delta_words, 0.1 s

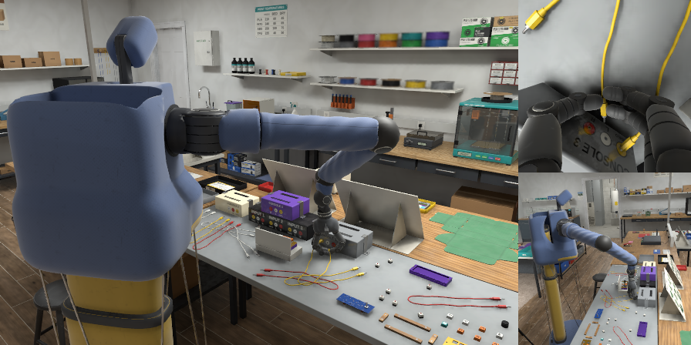R 297 879 1608, 14 99 -2, -98 14 17, 2, tips 0 -14 158, 15 6 160, -15 13 160. Base. Camera 890, 0 30 95, 100 1 0

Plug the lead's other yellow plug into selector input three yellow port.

R left 1 up 9 tipaway 0 close 2t500502499i500498499m500498499 B500500500
